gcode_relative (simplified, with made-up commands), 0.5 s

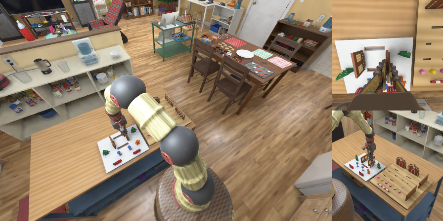R 614 126 968, -1 0 -100, -6 -100 0, 7. Base. Camera 42 150 1846, 50 -37 -78, -58 -81 0

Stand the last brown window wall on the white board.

G91 G1 X-0.7 Y0.3 Z-8.2 A0.0 B0.0 C0.0 S0.0
